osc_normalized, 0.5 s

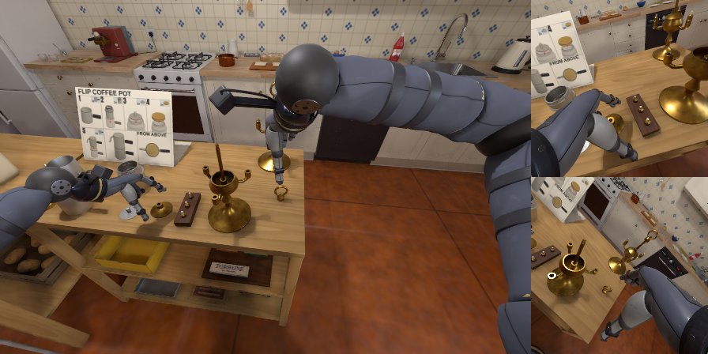R 485 -67 288, 0 0 -100, 100 0 0, 96, tips 15 -12 123, 21 106 124, 4 106 125, -13 107 122, -28 104 102. L 566 279 100, -6 -43 -90, -99 13 0, 94, tips 15 9 124, 23 -100 126, 6 -102 125, -10 -40 66, -22 -39 59. Base. Camera 134 -9 561, 74 -8 -67, -10 -99 0

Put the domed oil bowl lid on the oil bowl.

[0.000, 0.000, 0.000, 0.000, 0.000, 0.000, -1.00, 0.000, 0.000, 0.000, 0.000, 0.000, 0.000, 0.000, 0.000, 0.000, 0.000, 0.000, 0.000, 0.000, 0.000, 0.000, 0.219, 0.101, -0.126, 0.017, -0.002, -0.110, -0.43, 0.000, -0.093, 0.000, -0.001, 0.065, -0.001, 0.000, 0.097, 0.000, 0.000, 0.000, 0.000, 0.000, 0.000, 0.000, 0.000, 0.000, 0.000]
